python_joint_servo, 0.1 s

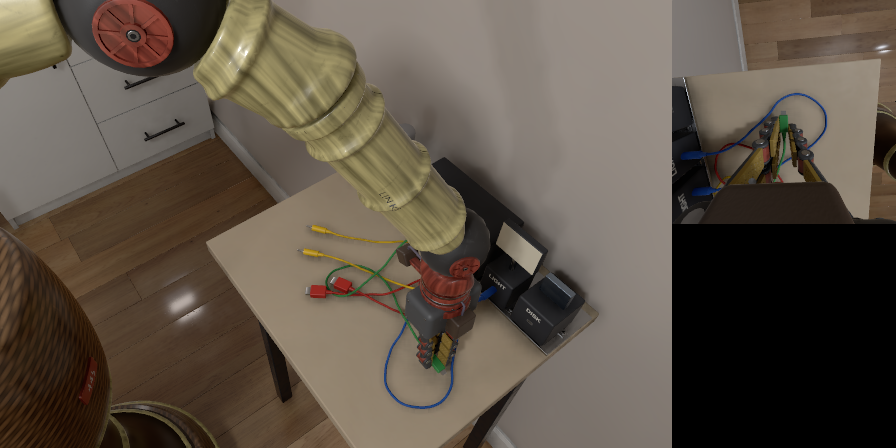R joints -4 47 29 71 -4 32 67, 700 40 48, 3 -4 -100, -86 -51 -1, 13. Torso joints 330. Camera 541 -319 828, 2 63 -78, 100 -5 -1
arm.servo_j([-0.075, 0.820, 0.499, 1.232, -0.074, 0.554, 1.172])
arm.gripper.move(0.013)
torso.move(0.330)

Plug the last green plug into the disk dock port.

arm.servo_j([-0.071, 0.819, 0.462, 1.206, -0.050, 0.609, 0.856])
arm.gripper.move(0.000)
